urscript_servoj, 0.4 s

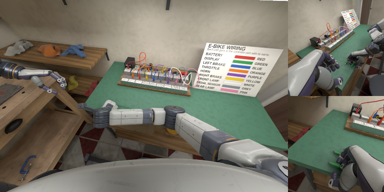R joints 48 -9 -84 92 5 -93 115, 440 223 -4, 13 41 -90, 95 -31 0, 13, tips 18 27 106, 17 67 108, 6 43 74, -10 40 66, -21 39 59. L joints 76 79 -76 78 142 -84 -45, 466 406 180, -33 -44 -83, -63 76 -15, 24, tips 15 -28 124, 21 -66 125, 4 -66 125, -12 -67 122, -27 -69 109. Torso joints 674. Base. Camera 125 -4 538, 61 -3 -79, -5 -100 0
servoj([0.8452, -0.1496, -1.4741, 1.6137, 0.0863, -1.6228, 2.0132]) # right
rq_move(221) # right
set_thumb([0.018, 0.027, 0.106]) # right
set_index([0.017, 0.067, 0.108]) # right
set_middle([0.006, 0.043, 0.074]) # right
set_ring([-0.010, 0.040, 0.066]) # right
set_little([-0.021, 0.039, 0.059]) # right
servoj([1.3303, 1.3723, -1.3212, 1.3648, 2.4756, -1.4655, -0.7868]) # left
rq_move(192) # left
set_thumb([0.015, -0.028, 0.124]) # left
set_index([0.021, -0.066, 0.125]) # left
set_middle([0.004, -0.066, 0.125]) # left
set_ring([-0.012, -0.067, 0.122]) # left
set_little([-0.027, -0.069, 0.109]) # left
set_torso([0.674])
set_base([0.000, 0.000, 0.0000])

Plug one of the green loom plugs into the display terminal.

servoj([0.8648, -0.1489, -1.4918, 1.6121, 0.1084, -1.6210, 2.0342]) # right
rq_move(242) # right
set_thumb([0.018, 0.031, 0.106]) # right
set_index([0.018, 0.060, 0.108]) # right
set_ring([-0.010, 0.040, 0.065]) # right
servoj([1.3308, 1.3718, -1.3209, 1.3637, 2.4755, -1.4666, -0.7862]) # left
rq_move(193) # left
